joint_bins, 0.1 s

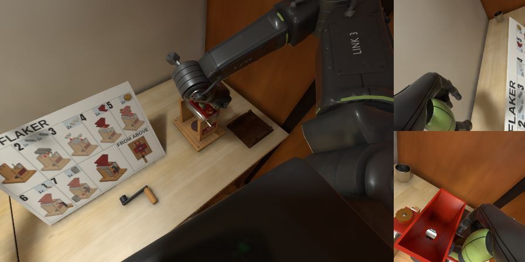R joints 111 43 -124 127 -108 99 -13, 410 -262 986, 17 2 -98, 14 -99 1, 10, tips 24 31 123, 15 68 125, 7 44 74, -10 40 66, -21 39 59. L joints 100 54 -86 78 104 -68 -19, 581 281 1129, 1 1 -100, -74 68 0, 25, tips 15 -19 125, 15 -74 125, 7 -43 74, -10 -41 66, -21 -39 60. Torso joints 462. Base. Head -29 56. Camera 88 -34 1418, 48 -27 -83, -49 -87 0

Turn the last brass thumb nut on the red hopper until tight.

128 128 128 129 128 128 129 40 128 127 128 128 128 128 128 128 128 128 128 128 128 128 128 128 128 128 128 128 128 128 64 128 128 128 128 128 128 128 128 128 128 128 128 128 128 128 128 128 128 128 128 128
